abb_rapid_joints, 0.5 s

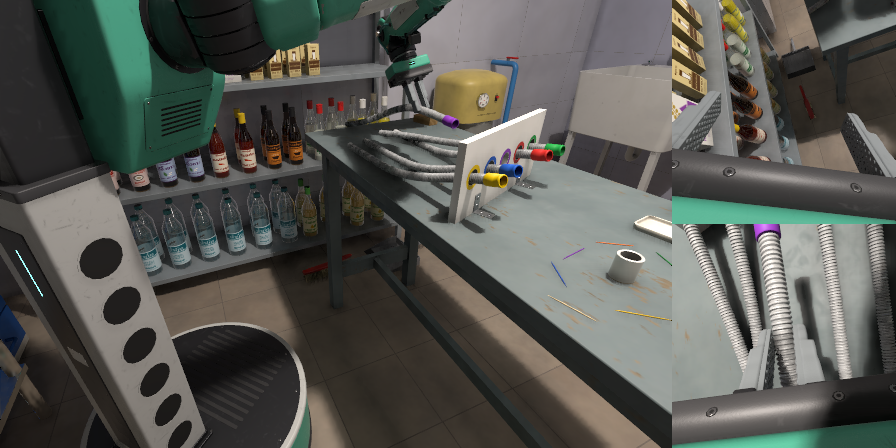R joints 110 43 -124 90 -88 98 -7, 601 -392 950, -20 -46 -86, -77 62 -15, 18. L joints 65 65 -23 113 -87 87 -28, 560 345 1221, 58 -45 -68, -81 -43 -40, 110. Torso joints 597. Camera -357 -623 1148, 77 40 -50, 44 -90 -3
T_ROB_R: MoveAbsJ [110.0,42.9,-124.1,90.4,-87.5,97.6,-7.2], vmax, fine, tool0;
T_ROB_R: g_MoveTo 17.7;
T_ROB_L: MoveAbsJ [65.4,65.3,-22.9,113.1,-86.7,87.4,-28.0], vmax, fine, tool0;
T_ROB_L: g_MoveTo 110.0;
Set_torso [597.3];

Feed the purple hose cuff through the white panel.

T_ROB_R: MoveAbsJ [110.6,53.7,-128.9,96.8,-91.4,96.5,-12.8], vmax, fine, tool0;
T_ROB_R: g_MoveTo 0.0;
T_ROB_L: MoveAbsJ [65.4,65.2,-23.0,113.0,-86.7,87.4,-28.0], vmax, fine, tool0;
